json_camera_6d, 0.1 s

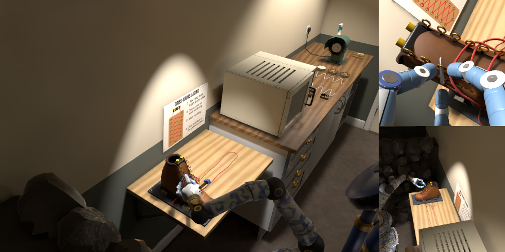R -16 252 1557, -24 -41 88, 16 88 45, 25, tips 0 -15 147, 14 8 147, -26 15 147. Base. Camera 2038, 5 -84 -54
{"arm": {"position": [-0.016, 0.252, 1.557], "rotation": [0.959, -0.246, 0.142, 0.158, 0.878, 0.452], "gripper": 0.025, "thumb": [0.000, -0.015, 0.147], "index": [0.014, 0.008, 0.147], "middle": [-0.026, 0.015, 0.147]}, "base": [0.000, 0.000, 0.000]}

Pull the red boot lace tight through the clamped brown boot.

{"arm": {"position": [-0.018, 0.252, 1.562], "rotation": [0.959, -0.243, 0.146, 0.156, 0.882, 0.445], "gripper": 0.025, "thumb": [0.000, -0.015, 0.147], "index": [0.014, 0.008, 0.147], "middle": [-0.026, 0.014, 0.147]}, "base": [0.000, 0.000, 0.000]}
